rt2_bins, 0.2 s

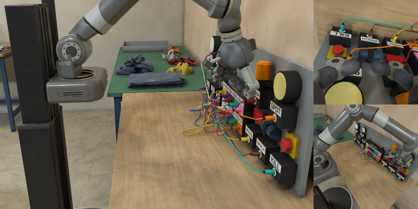R 615 -339 291, 30 13 -94, -21 98 7, 17, tips 0 -21 158, 30 124 157, 0 19 160, -30 125 157. Base. Camera 290 -1255 573, 6 95 -32, 100 -7 -1

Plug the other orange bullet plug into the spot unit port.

0 102 145 156 122 125 143 227 128 128 128 128 128 128 128 128 128 128 128 128 128 128 128
